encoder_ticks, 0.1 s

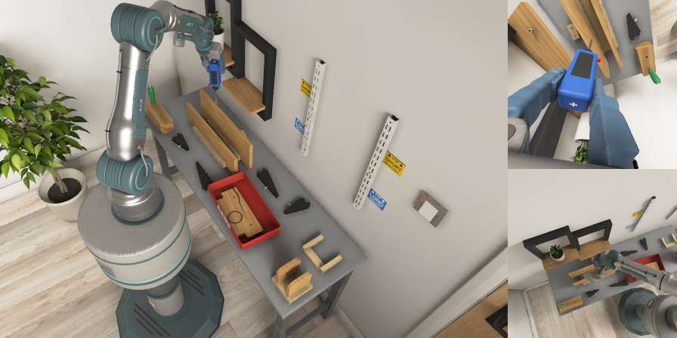R joints -17 25 98 7 37 -12, 627 205 433, 29 16 -94, -43 90 2, 42. Torso joints 266. Base. Camera -306 -725 1373, 51 38 -77, 61 -79 2
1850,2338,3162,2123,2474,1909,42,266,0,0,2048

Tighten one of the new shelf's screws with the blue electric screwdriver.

1898,2315,3146,2076,2489,2000,30,267,0,0,2048
